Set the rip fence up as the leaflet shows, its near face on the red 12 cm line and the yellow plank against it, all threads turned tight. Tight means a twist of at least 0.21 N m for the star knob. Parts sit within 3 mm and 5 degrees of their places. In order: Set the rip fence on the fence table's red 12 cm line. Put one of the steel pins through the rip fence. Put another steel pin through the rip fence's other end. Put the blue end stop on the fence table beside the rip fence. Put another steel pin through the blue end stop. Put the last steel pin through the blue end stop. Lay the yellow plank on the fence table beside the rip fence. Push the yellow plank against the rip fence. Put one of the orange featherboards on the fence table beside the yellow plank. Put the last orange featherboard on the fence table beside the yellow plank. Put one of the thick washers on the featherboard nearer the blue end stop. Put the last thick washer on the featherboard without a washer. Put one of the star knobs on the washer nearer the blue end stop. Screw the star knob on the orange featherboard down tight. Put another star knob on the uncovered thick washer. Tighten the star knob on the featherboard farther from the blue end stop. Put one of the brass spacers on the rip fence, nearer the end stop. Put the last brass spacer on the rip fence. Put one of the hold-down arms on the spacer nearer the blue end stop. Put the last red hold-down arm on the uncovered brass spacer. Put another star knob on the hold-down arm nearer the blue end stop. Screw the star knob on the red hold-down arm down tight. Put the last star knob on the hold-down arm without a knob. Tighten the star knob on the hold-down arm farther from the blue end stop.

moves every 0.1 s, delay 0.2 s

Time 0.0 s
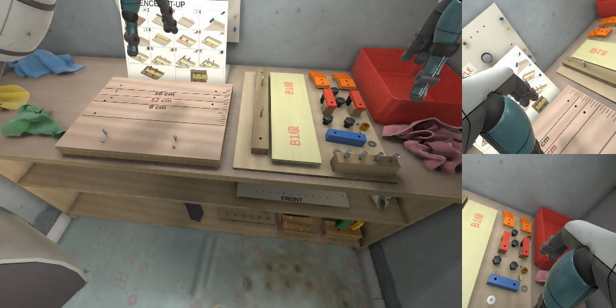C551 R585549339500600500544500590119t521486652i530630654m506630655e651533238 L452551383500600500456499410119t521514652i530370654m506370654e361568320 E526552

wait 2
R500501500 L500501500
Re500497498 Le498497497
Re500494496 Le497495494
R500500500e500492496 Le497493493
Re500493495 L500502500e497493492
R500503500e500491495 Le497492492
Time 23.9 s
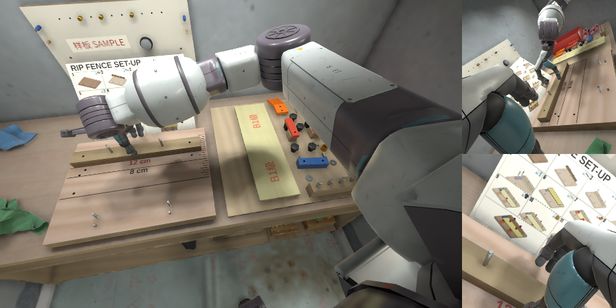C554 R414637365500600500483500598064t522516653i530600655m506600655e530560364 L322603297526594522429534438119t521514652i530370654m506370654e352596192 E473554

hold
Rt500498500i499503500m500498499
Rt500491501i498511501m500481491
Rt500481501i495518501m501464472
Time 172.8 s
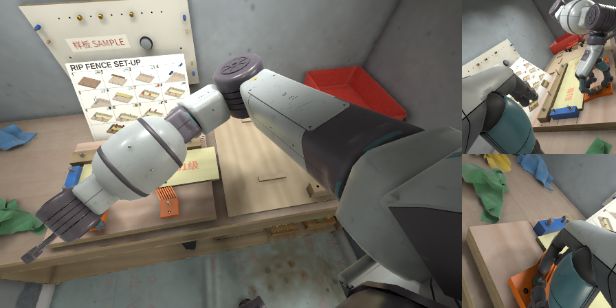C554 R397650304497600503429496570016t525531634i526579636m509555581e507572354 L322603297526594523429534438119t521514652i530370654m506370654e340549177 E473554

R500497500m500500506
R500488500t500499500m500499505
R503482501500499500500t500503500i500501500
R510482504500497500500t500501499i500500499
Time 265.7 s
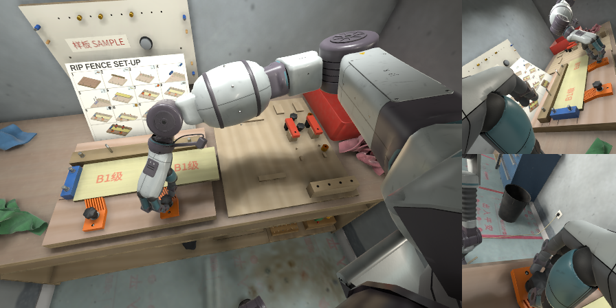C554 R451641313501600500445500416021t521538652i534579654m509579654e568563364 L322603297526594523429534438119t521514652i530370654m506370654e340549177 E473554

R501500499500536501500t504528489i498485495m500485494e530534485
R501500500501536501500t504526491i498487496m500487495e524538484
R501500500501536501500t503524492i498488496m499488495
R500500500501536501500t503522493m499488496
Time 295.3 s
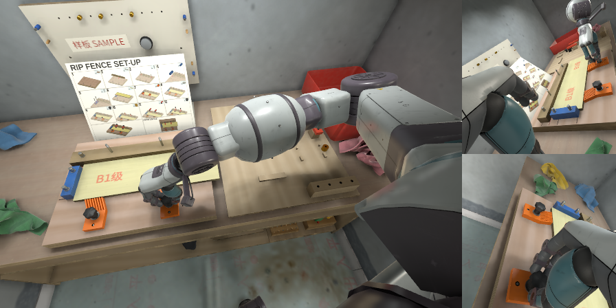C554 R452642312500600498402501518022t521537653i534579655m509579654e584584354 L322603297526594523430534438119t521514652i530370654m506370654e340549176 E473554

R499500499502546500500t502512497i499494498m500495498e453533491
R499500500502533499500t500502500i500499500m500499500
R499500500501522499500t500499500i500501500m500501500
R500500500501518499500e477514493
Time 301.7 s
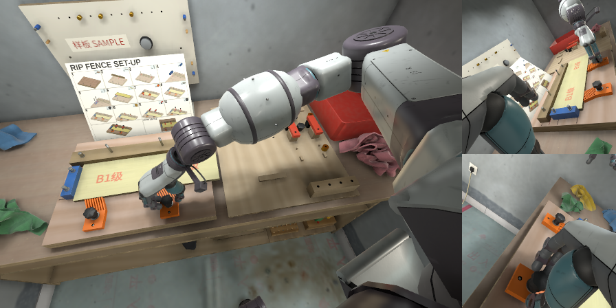C554 R452642312500600500404500473037t522529653i533586655m509587655e579558363 L322603297526594523429534438119t521514652i530370654m506370654e340549176 E473554

R498499501499469500500e483504502
R499499501499467500500e486528498
R500500500499465500500e485542496
R499501499499461500500t500501501i500498500m500497500
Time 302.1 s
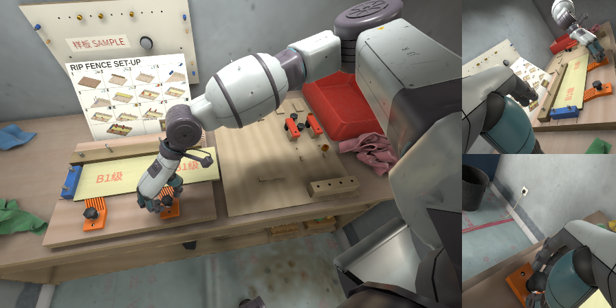C554 R452642313501600500425500434037t522529653i533586655m509587655e571551365 L322603297526594523429534438119t521514652i530370654m506370654e340549177 E473554

R498500499500453500500t500505501i500495500m500495500
R497499500500455500500t500508500m500495500
R497500499500474499500t500506500i500495500m500499500
R499500499500491499500t500505500i500495500
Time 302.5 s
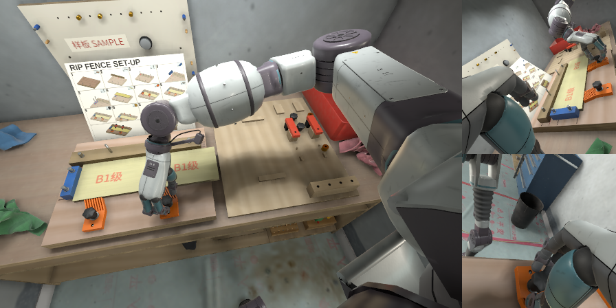C554 R452642312500600499465499406035t522530653i533585655m509585655e560563364 L322603297526594522429534438119t521514652i530370654m506370654e340549176 E473554

Rt500504499i500498499m500497499
Rt501518494i499492497m500490496
Rt503531488i498486495m499485494
R500500500500502500500t504532488m499486494
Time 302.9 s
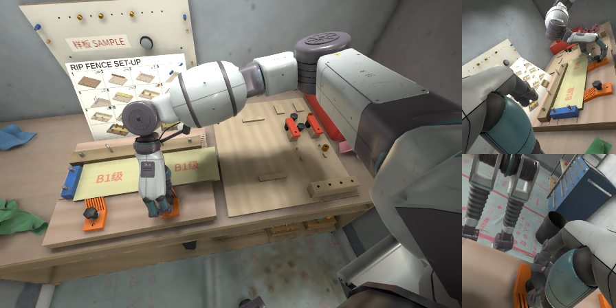C554 R452642312501600499498499400026t521535654i534580655m509582655e553564365 L322603297526594523430534438119t521514652i530370654m506370654e340549176 E473554

R500499499501519500500t505534487i498485495m499485494
R500499499501540500500t505532488e540495498
R500499499501547501500t504531488m500486495e543487499
R500499499500542501500m500487495e536483499
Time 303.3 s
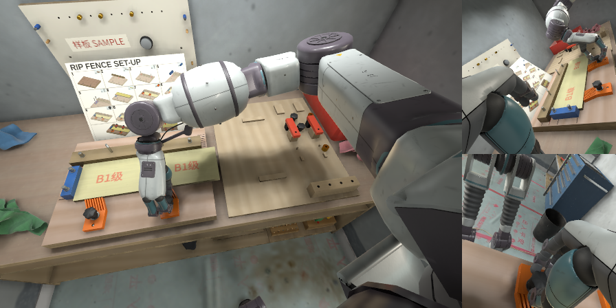C554 R452642312501600500487500401021t522538653i534579654m508579653e557564364 L322603297526594523430534438119t521514652i530370654m506370654e341549176 E473554

R500499500500538501500t503530489i497487496m500488495
R500499499500536501500t503528489e529498495
R500499499500535501500t502527490i498488496m499489495e530520490
R500499499500535501500t502527491m499490496e528537485
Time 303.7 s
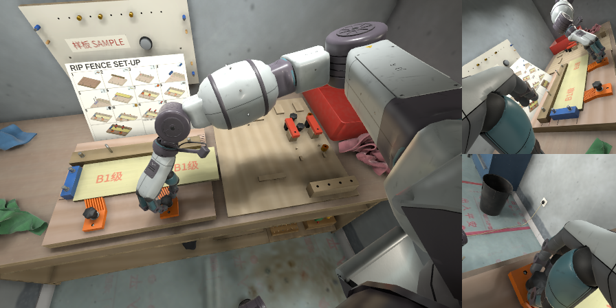C554 R451642313502600500430501428021t522538653i534579654m509579653e571559364 L322603297526594523429534438119t521514652i530370654m506370654e340549176 E473554

R500499499501535501500t502527491i498489497
R500499499501535501500
R499500499501536500500
R499500500501539500500
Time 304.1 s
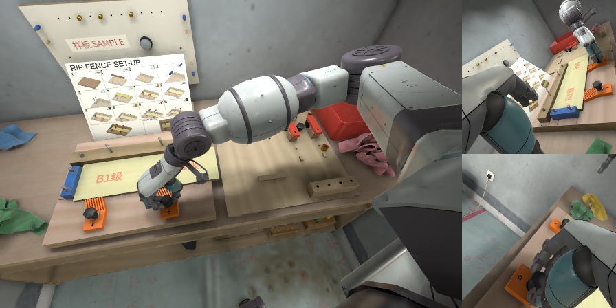C554 R452642312501600499406501467021t522537653i534579654m508579653e582570359 L322603297526594523430534438119t521514652i530370654m506370654e340549177 E473554

R499500500501544500500
R499500500501548500500
R499500500502552500500e460548486
R499499500502550499500t502517495i499492498m500493498
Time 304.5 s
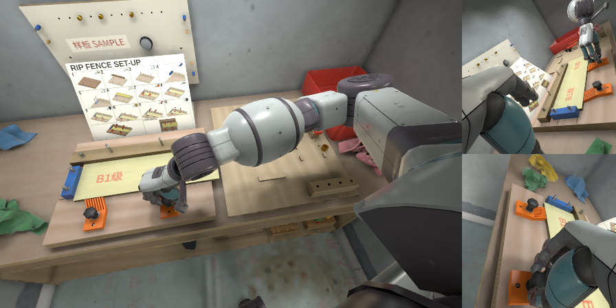C554 R452642312501600498402501522022t522537653i533580654m508579653e582585354 L322603297526594523429534438119t521514652i530370654m506370654e340549177 E473554

R499499500502537499500t500504499i500498499m500498499
R499499500502524499500t500499500i500501500m500501500e470520492
R500500500501518498500
R501500500501516498500i500501500m500501500
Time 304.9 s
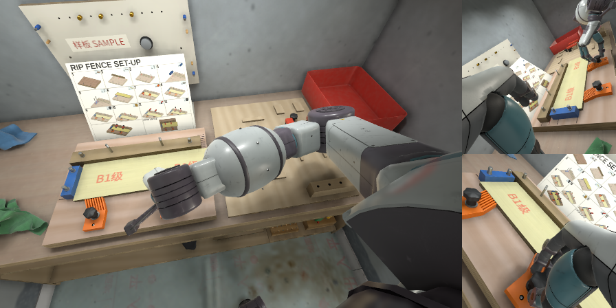C554 R452642312499600498444501583023t521536653i533580654m508579654e568603347 L322603297526594523430534438119t521514652i530370654m506370654e340549176 E473554

R500500500501516499500t501500500i500501500m500501500
R499500499500517499500t501498500i500504500m500504500e475495505
R500501500500502499500t501495499i500506500m500505500e487466524
R500500502501474499500t500495500i500506500m501505500e518452529
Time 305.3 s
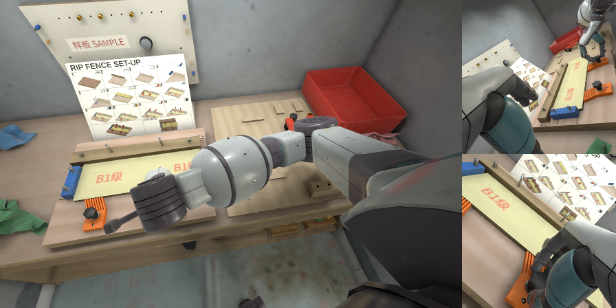C554 R452642312499600499464500593027t521535653i534582654m508581654e559609344 L322603297526594523429534438119t521514652i530370654m506370654e340549177 E473554

R502501502500455499500t500497500i500502500m501502500
R503499501499448499500i500499500e554453517
R502499501499447500500
R500499501499448501500e543452510
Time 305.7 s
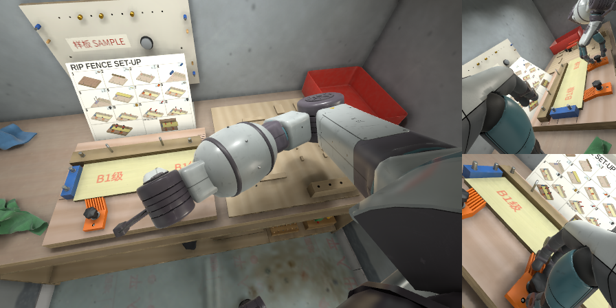C554 R452642312500600500443500582038t522530653i534588654m509587654e564593353 L322603297526594523430534438119t521514652i530370654m506370654e341549176 E473554

R500500501498451501500
R500499501498456501500
R500499501498460501500e503458511
R500499502498464501500
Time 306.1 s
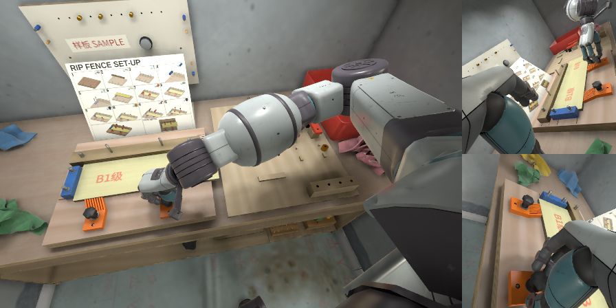C554 R452642312501600501402501521037t522529653i534586654m509587654e579574359 L322603297526594523429534438119t521514652i530370654m506370654e340549177 E473554

R500499502498467500500
R500499502499469500500
R499499502499470500500
R498499501499470500500
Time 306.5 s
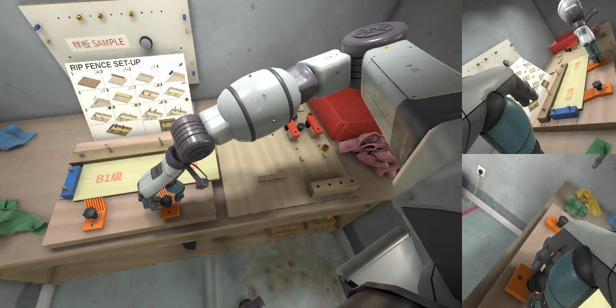C554 R452642312501600500406501467037t522529653i534586654m509587654e578557363 L322603297526594523429534438119t521514652i530370654m506370654e340549176 E473554

R498499500499469500500e483509501
R498500499499467500500e485532497
R499501500499460500500e478542496
R500501500500453499500t500501500
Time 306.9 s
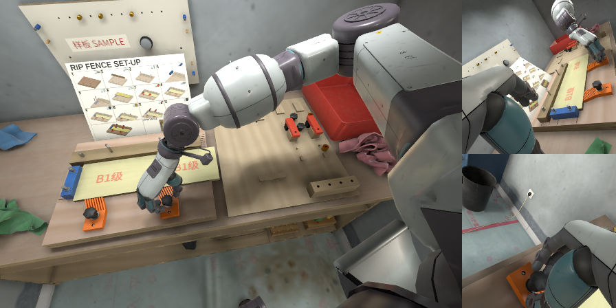C554 R452642313501600500429501430037t522529653i534586654m509586654e571553365 L322603297526594523429534438119t521514652i530370654m506370654e340549177 E473554

R498499500500449499500t500505500i500496500m500496500
R497499499500451499500t500508500i500493500m500492500
R498500498499469499500t500504500m500496500e464499500
R499500499500488499500t500503500i500496500m500496500
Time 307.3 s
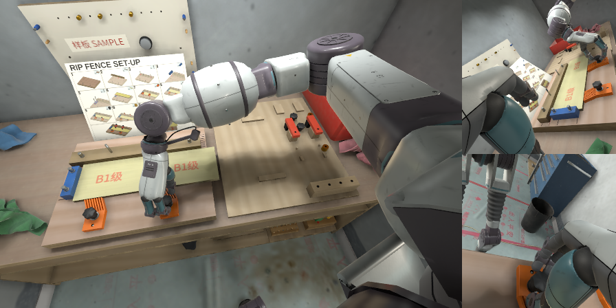C554 R452642313500600500486500401034t522531653i534585654m509585654e557565364 L322603297526594523429534438119t521514652i530370654m506370654e340549176 E473554

Rt499498500i500499500m500496500
Rt500512497i499494498m499495498
R500500501500503500500t502525492i498489496m499491496
R500500501500519500500t504530490i498487496m499489495
